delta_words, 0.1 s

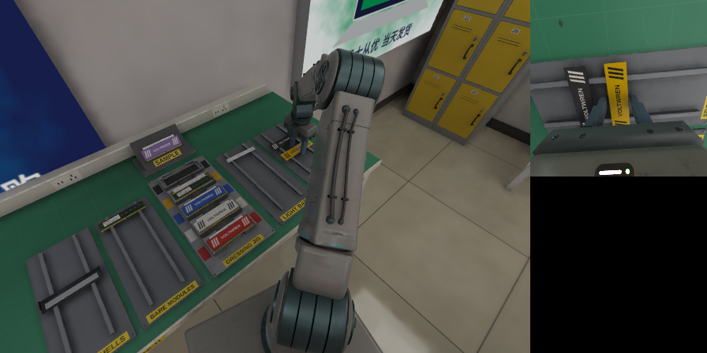R 119 652 706, 1 100 0, 64 0 -77, 44. Base. Camera 674, 0 76 65, 100 0 0

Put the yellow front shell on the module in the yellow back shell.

R up 1 near 1 tipaway 0 close 19
